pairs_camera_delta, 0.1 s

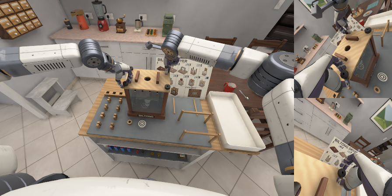R 117 -164 640, 1 65 76, 30 -73 61, 34, tips 15 22 124, 24 71 126, 6 71 126, -10 40 64, -22 39 59. L -113 -77 567, 0 65 76, -61 60 -52, 34, tips 15 -22 124, 24 -71 125, 7 -71 125, -10 -40 65, -22 -39 57. Base. Head 6 50. Camera 694, 0 -65 -76

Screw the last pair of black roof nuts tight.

R: position x=+0 y=+0 z=+0 rotation rx=+0.0 ry=-15.3 rz=-17.2 grip=-1 thumb thumb_x=+0 thumb_y=+0 thumb_z=+0 index index_x=+0 index_y=+0 index_z=+0 middle middle_x=+0 middle_y=+0 middle_z=+0 ring ring_x=+0 ring_y=+0 ring_z=+1 little little_x=+0 little_y=+0 little_z=+2 | L: position x=+1 y=+0 z=+0 rotation rx=+0.0 ry=-14.9 rz=-17.5 grip=-1 thumb thumb_x=+0 thumb_y=+0 thumb_z=+0 index index_x=+0 index_y=+0 index_z=+0 middle middle_x=+0 middle_y=+0 middle_z=+0 ring ring_x=+0 ring_y=+0 ring_z=+1 little little_x=+0 little_y=+0 little_z=+1 | base forward=+0 left=+0 turn_left=+0.0
